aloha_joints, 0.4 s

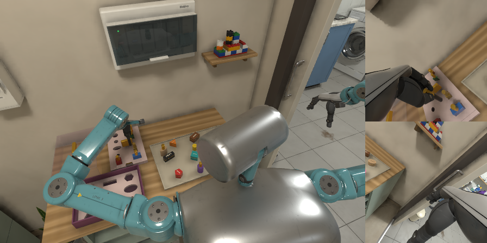R joints 133 96 -73 115 95 -97 19, 398 -463 256, 0 0 -100, 100 0 0, 96, tips 15 -12 123, 21 106 124, 4 106 125. L joints 108 68 -74 110 70 -84 50, 562 352 159, -1 0 -100, -99 -16 1, 4, tips 15 -37 124, 24 -55 125, 6 -57 125. Torso joints 176. Base. Camera -146 208 826, 74 -12 -66, -19 -98 -3
[1.877, 1.195, -1.284, 1.927, 1.214, -1.464, 0.865, 0.04, 0.015, -0.037, 0.124, 0.024, -0.055, 0.125, 0.006, -0.057, 0.125, 2.326, 1.681, -1.271, 2.013, 1.651, -1.701, 0.340, 1.00, 0.015, -0.012, 0.123, 0.021, 0.106, 0.124, 0.004, 0.106, 0.125, 0.176, 0.000, 0.000, 0.000]

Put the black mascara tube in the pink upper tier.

[1.754, 1.317, -1.294, 1.810, 1.206, -1.260, 0.664, 0.00, 0.016, -0.047, 0.121, 0.023, -0.051, 0.124, 0.006, -0.053, 0.123, 2.325, 1.681, -1.272, 2.013, 1.651, -1.700, 0.339, 1.00, 0.015, -0.012, 0.123, 0.021, 0.106, 0.124, 0.004, 0.106, 0.125, 0.176, 0.000, 0.000, 0.000]
